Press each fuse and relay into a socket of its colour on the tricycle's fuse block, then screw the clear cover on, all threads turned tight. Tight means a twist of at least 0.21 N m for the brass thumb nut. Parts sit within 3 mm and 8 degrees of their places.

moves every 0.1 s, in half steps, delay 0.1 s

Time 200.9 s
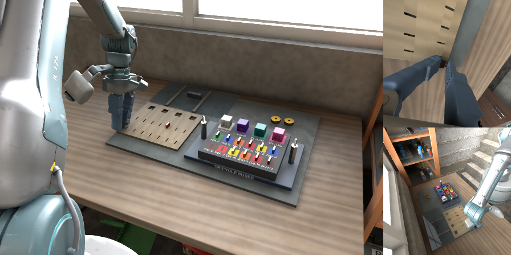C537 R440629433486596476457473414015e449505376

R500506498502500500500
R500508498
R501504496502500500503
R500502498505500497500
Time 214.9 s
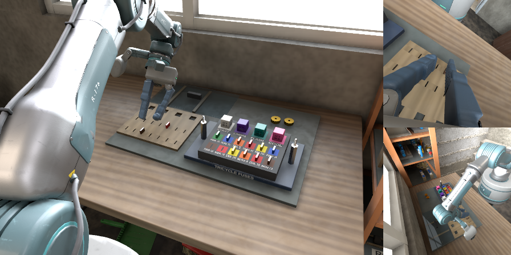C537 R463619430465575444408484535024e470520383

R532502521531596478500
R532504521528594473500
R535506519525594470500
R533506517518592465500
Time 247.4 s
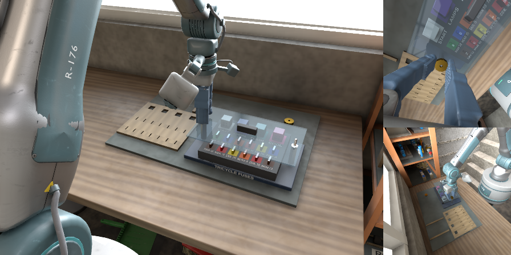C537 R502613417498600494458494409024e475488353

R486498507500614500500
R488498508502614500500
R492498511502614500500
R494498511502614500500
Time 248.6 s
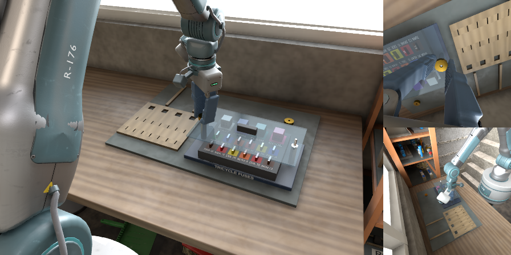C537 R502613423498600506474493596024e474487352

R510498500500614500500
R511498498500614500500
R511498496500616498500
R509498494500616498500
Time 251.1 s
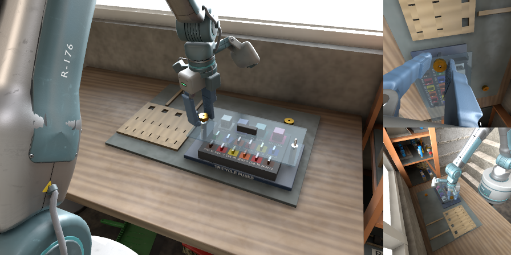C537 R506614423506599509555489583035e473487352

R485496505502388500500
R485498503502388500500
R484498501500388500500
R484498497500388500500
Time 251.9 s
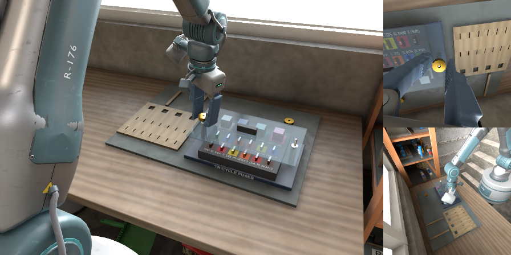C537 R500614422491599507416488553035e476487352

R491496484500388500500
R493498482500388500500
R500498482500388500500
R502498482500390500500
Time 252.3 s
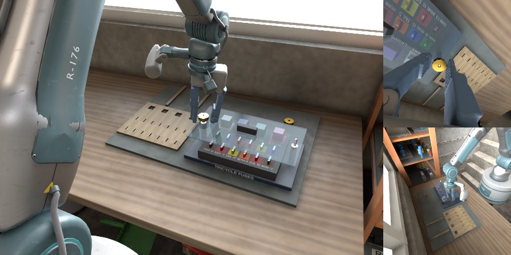C537 R499614419489599500401489487035e476488353

R506498483498390500500
R507498485498390500500
R509498488498388500500
R513498488500388500500
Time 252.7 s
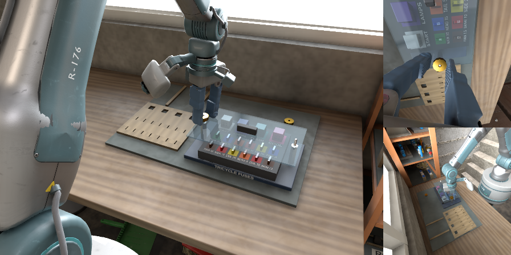C537 R501614416493599492440489421035e476489355

R514498491500388500500
R516496493500390500500
R515496497500390498500
R514498501500398498500
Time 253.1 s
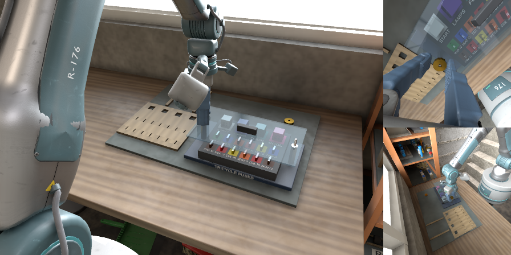C537 R504614415501599490514490402035e475489355

R512498502500416498500
R507498504500444500500
R502498502500474500500
R498498502500492498465
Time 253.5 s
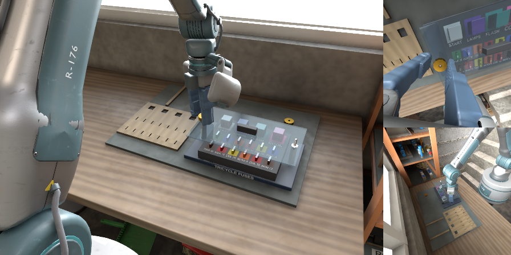C537 R506614416506599491555490417035e474489355

R498498502500500498500
hold
hold
hold
R498498500
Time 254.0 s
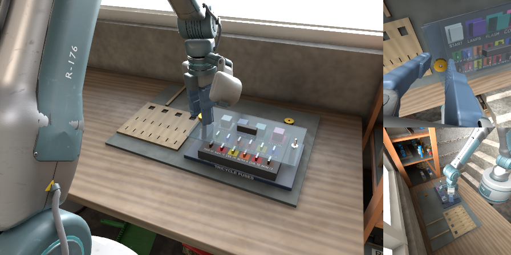C537 R506614416507599491555489417035e474489355

hold
hold
hold
R498498500
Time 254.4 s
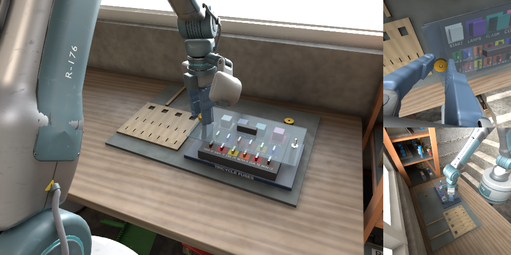C537 R505614417507599491555489417026e474489355

R496498499500514500500
R493498496500540500500
R491498496500570500500
R486498497500594500500
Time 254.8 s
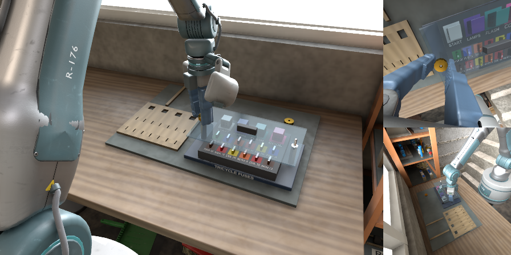C537 R505614416505599490539489409026e474489355

R484498499500606500500
R484498501500610500500
R485498503502612500500
R487498505502612500500
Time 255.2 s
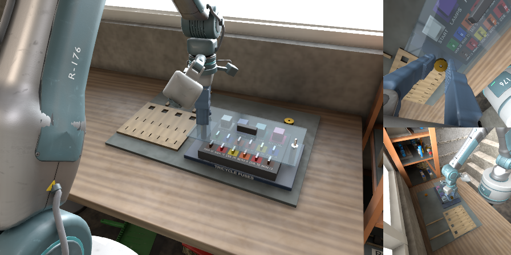C537 R502614416497599490466489407026e475489355

R488498508502612502500
R490498510500610502500
R492498511500610500500
R496498511500610500500
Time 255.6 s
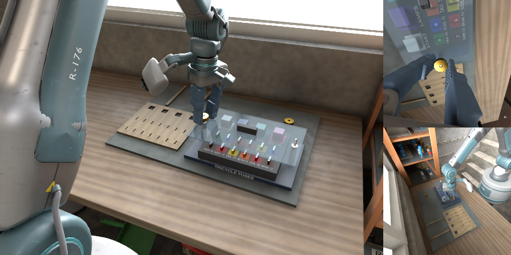C537 R500614418490599495410489459026e476489354

R498498512502612500500
R500498512502612500500
R502498511502612500500
R504498509500610500500
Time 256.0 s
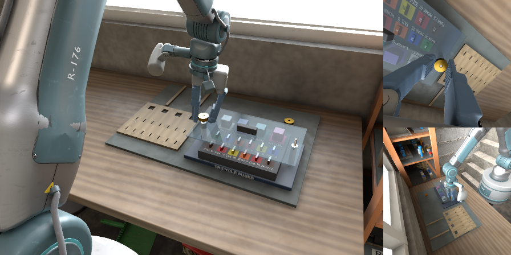C537 R500614421490599504407489536026e476488352

R507498508500610500500
R509498506502612500500
R509498504502612500500
R510498502500610500500
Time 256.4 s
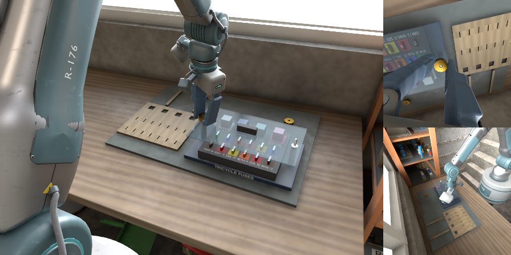C537 R502614423496599510461489591026e475487351

R511498498500610500500
R511498496500612500500
R509498494500612500500
R510498492500612498500
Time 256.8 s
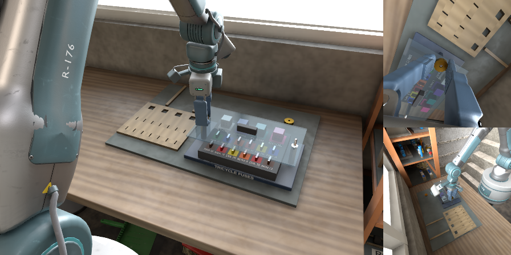C537 R505614423504599511537489592026e474486351

R506498489500612498500
R505498487500610500500
R502498488500600500500
R500498488498584500500
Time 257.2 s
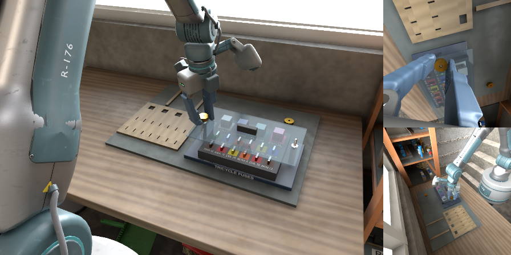C537 R507614421510599505591489539026e473487352

R500498492498558500500
R499498496500528500500
hold
hold
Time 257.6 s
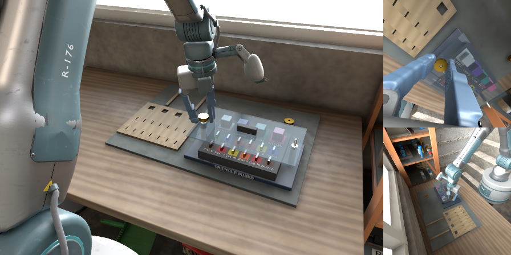C537 R507614420511599501599489505026e473487353

R498498500500500500510
R498498500500500500509
hold
hold
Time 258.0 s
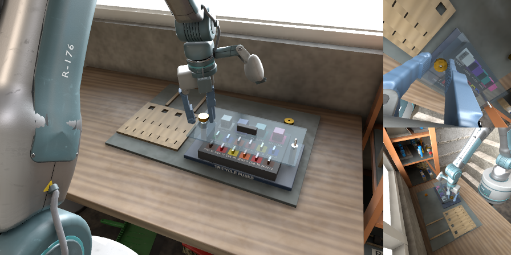C537 R507614420511599501599489505035e473487353

hold
R498498498
R500496498500494500500
R502496502500472500500
R501496506500446498500
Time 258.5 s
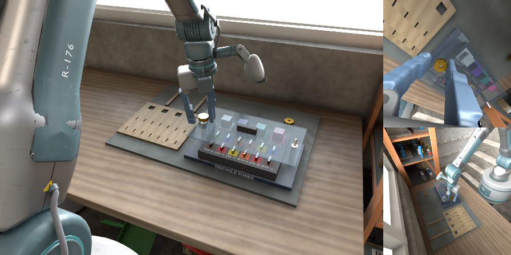C537 R507614420511599502599489512035e473487353

R496498509500418498500
R492498511500398500500
R490498510500390500500
R490496510500388500500
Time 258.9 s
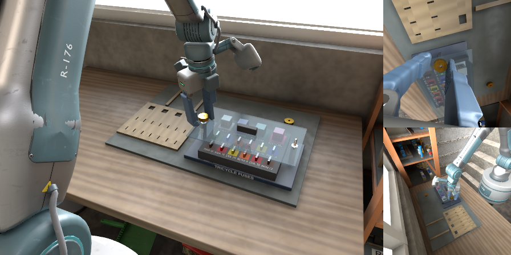C537 R506614423508599508570489570035e473486352

R486496507502388500500
R485498505502388500500
R484498501500388500500
R482498496500388500500
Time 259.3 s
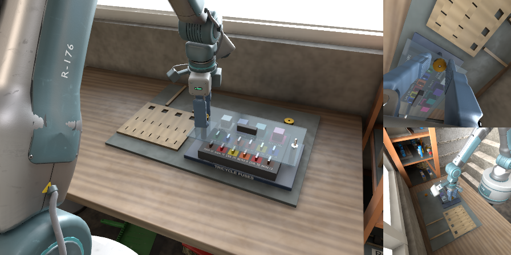C537 R503614424501599511499489599035e474486351

R483498494500388502500
R486498491502390502500
R488498489502390502500
R489498485500388500500
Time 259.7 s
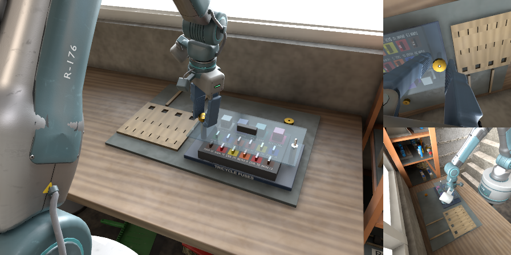C537 R500614422492599508429488569035e476487352

R491498486500388500500
R493496484500388500500
R495496483500388500500
R500496482500388500500
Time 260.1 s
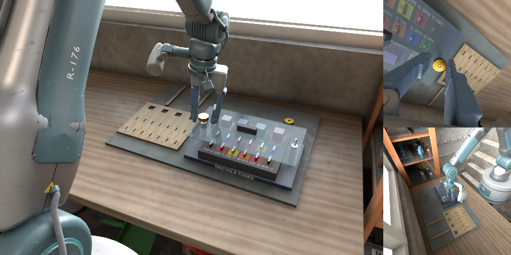C537 R499614420489599501401489497035e476488353

R504498482500390500500
R508498483498390500500
R509498486498388500500
R511498488500388500500
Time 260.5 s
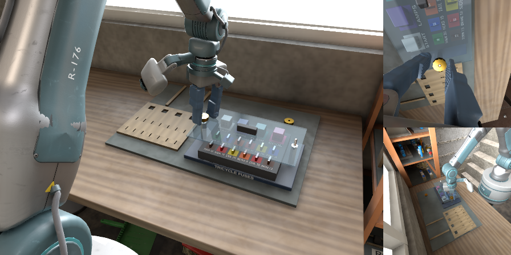C537 R500614417492599492432489427035e476489354

R513498488500390500500
R514498491500390500500
R515498497500390498500
R516498501500392498500
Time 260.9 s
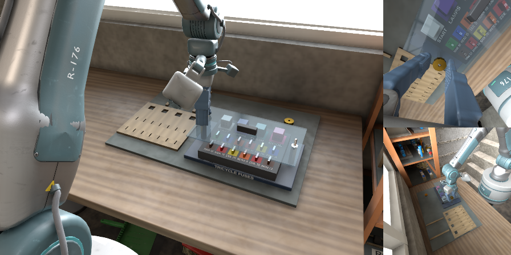C537 R503614415500599490504490401035e475489355

R512498500498406498500
R510498502498426500500
R504498503500458500500
R500498502500486500465
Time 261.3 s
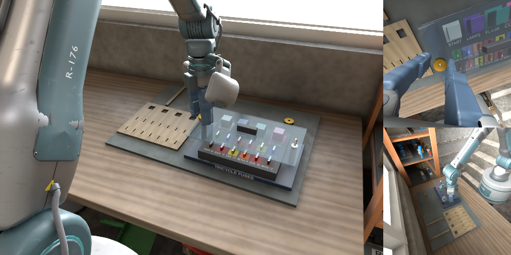C537 R506614416506599491554489417035e474489355

hold
hold
R498498500
hold
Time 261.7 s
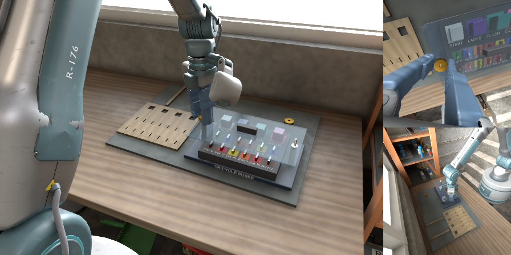C537 R505614416506599490555489417026e474489355

hold
R498498500502504500500
R496498497502526500500
R493498496500554500500
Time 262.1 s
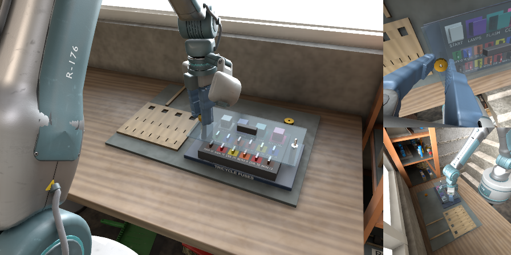C537 R505614416505599491549489413026e474489355

R489498496500582500500
R486498497500600500500
R486498499500608500500
R485498501500610500500
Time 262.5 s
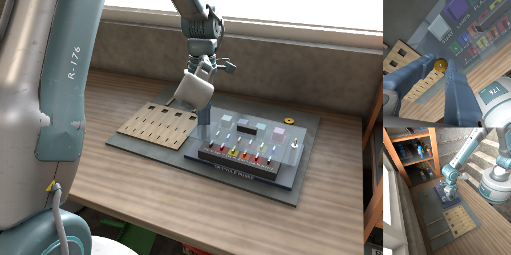C537 R503614416498599490485489402026e475489355

R487498505500612500500
R487498505500612500500
R490498508500612500500
R492498511500610502500
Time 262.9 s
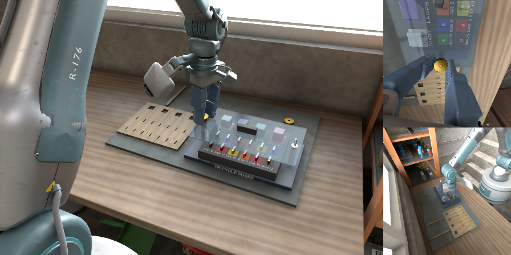C537 R500614418492599494419490442026e476489355

R494498511500610502500
R496498511502610500500
R500498512502612500500
R502498511500612500500
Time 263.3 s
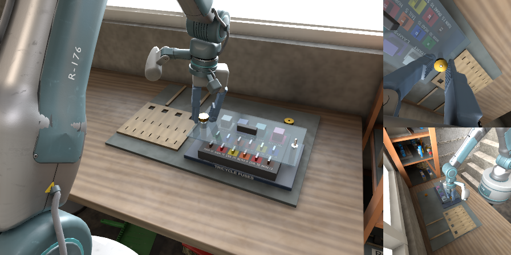C537 R500614420490599502402489516026e476488353

R504498511500612502500
R506498509502610500500
R509498508502610500500
R509498504502612500500
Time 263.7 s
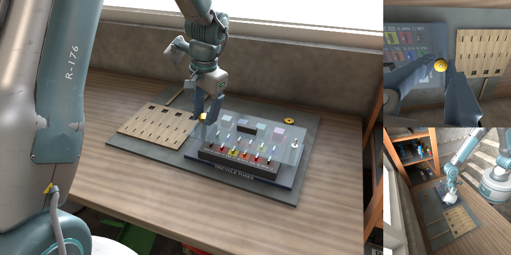C537 R501614423494599509443489581026e475487352

R510498502502612500500
R510498500502612500500
R511498496502612500500
R511498494500612500500
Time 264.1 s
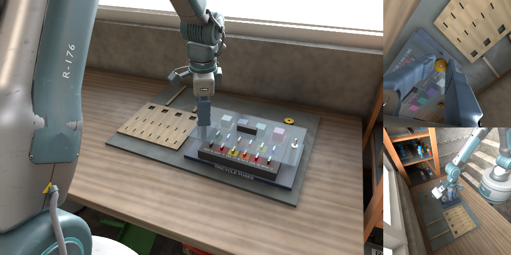C537 R504614423502599511518489598026e474486351

R510498492500610500500
R508498489500610500500
R507498487500612500500
R505498487500610498500
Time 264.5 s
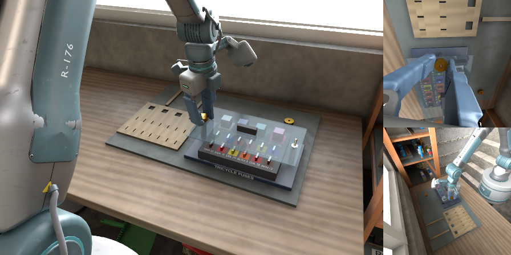C537 R507614422509599507582489556026e473486352

R502498488500594498500
R500498490500574500500
R499498494500542500500
hold
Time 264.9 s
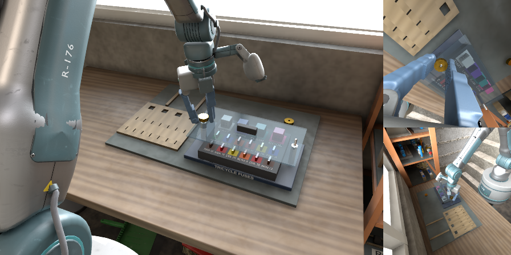C537 R507614420511599501599489506026e473487353

hold
hold
R498498500500500498510
R498498500500500498509
hold
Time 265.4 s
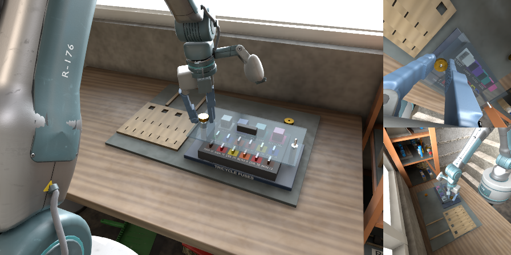C537 R507614420511599501599489505034e473487353

hold
R498498498
R500496498
R502496500500484500500
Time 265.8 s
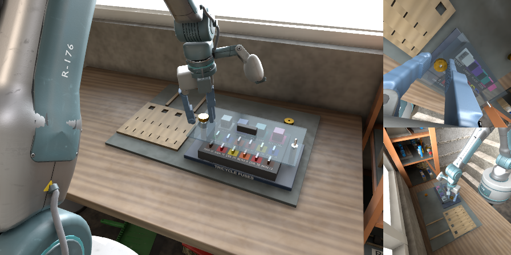C537 R507614420512599501599488505035e473487353

R501496504500460500500
R498498508500432500500
R494498509500408500500
R492498511500394500500
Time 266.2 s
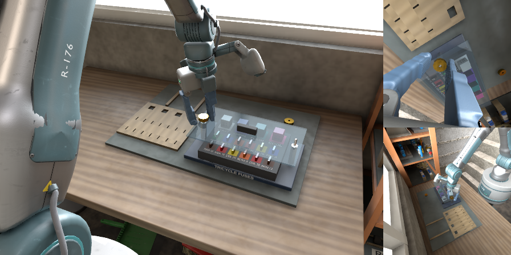C537 R507614422510599506588488547035e473487352

R488496510500388500500
R486496509500388500500
R485498505500388500500
R485498503502388500500
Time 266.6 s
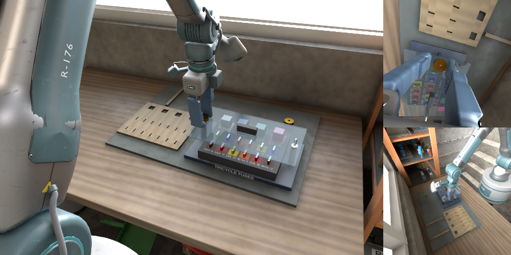C537 R504614424504599511528489595035e474486352

R484498499502388502500
R485498495500388502500
R485498493500388500500
R486498491500390500500
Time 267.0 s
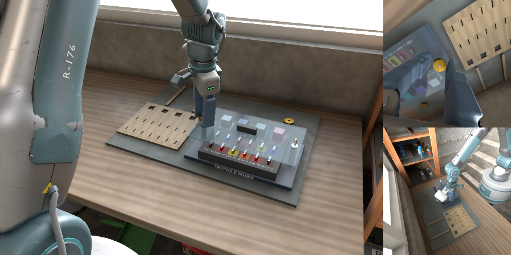C537 R501614423495599510452489587035e475487352

R486496489500390500500
R489498485500388502500
R491498484500388502500
R495498483500388502500
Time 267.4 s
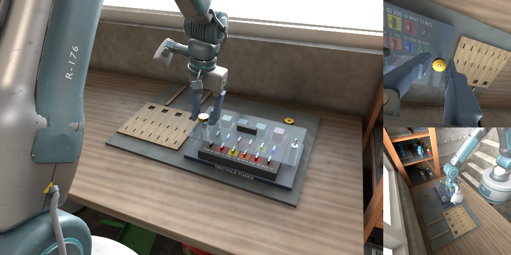C537 R499614421490599503404489527035e476488353

R498496481500388500500
R502498482500390500500
R506498483500390500500
R509498486500388500500
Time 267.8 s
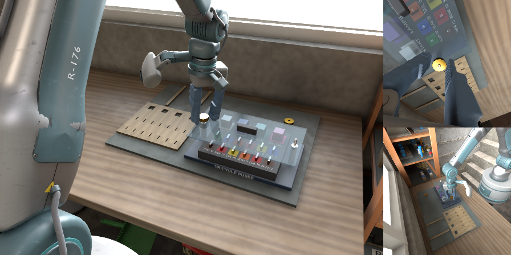C537 R500614418490599495414489450035e476489354

R511498486500388500500
R513498488498390500500
R514498491498390500500
R515498495500390498500
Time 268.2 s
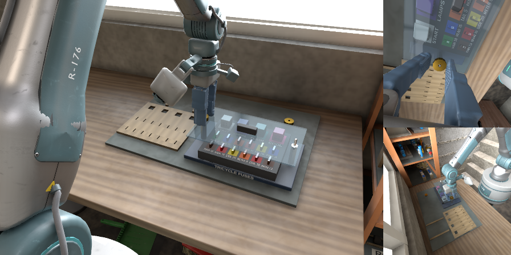C537 R502614415497599489475489404035e475489355

R515498497500388498500
R512496500500398498500
R510496502500416500500
R507498504500444500500
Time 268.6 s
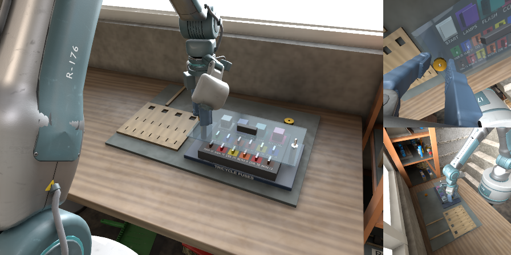C537 R505614416505599491544489411035e474489355

R502498502500472500500
R498498502500492498465
R498498500
R498498498500502500500
